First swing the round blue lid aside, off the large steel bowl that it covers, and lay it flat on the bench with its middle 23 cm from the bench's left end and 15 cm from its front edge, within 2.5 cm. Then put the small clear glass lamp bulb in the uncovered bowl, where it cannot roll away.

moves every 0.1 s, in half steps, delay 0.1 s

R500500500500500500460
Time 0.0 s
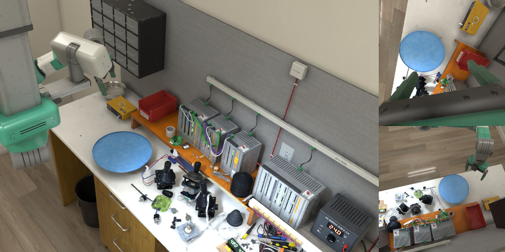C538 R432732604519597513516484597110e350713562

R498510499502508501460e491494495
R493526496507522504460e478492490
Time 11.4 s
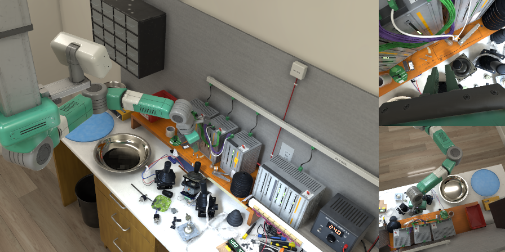C538 R531771551532594515544500410016e428720561

R536520489
R514510496
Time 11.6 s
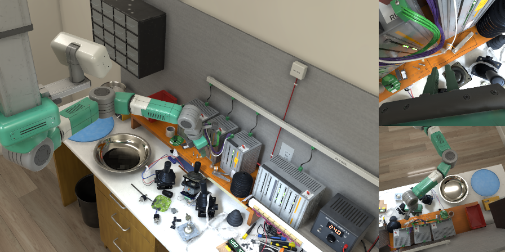C538 R538774548532594515543500410016e434721557

hold
hold
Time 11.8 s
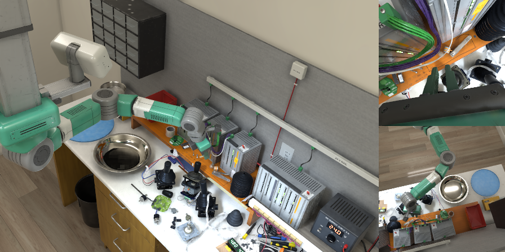C538 R540775547532593516543500410016e436722556

hold
R507520504500500500513
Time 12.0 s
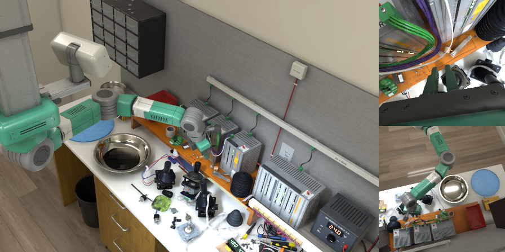C538 R540775547532593516543500410016e436722556

R512542507
R516562509
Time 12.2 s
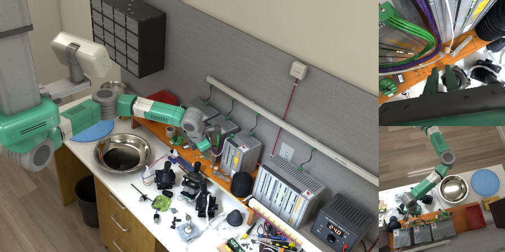C538 R540777548532593516543500410016e436722556

R517568510
R517558510e513536485
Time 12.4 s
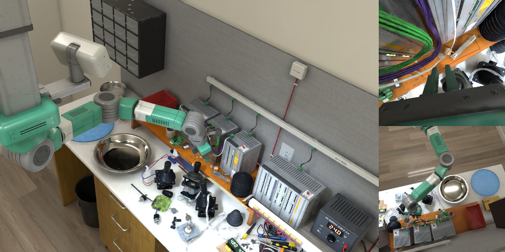C538 R542783549532593516543500410016e438725554

R514542508
R510530506
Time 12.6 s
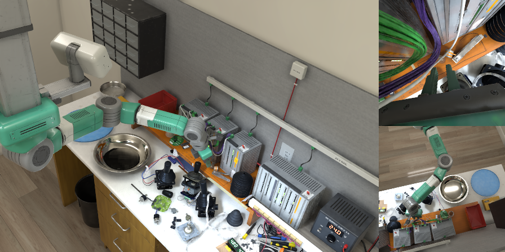C538 R544790550532593515543500410029e439729553

R509524505
R509514505
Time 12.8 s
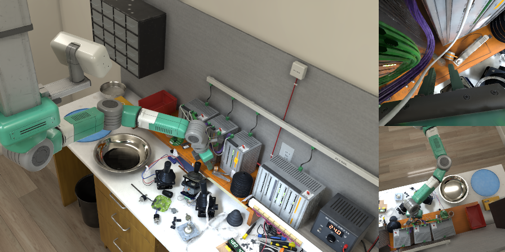C538 R545793550532593516543500410029e440731551

R510508506
R513502505
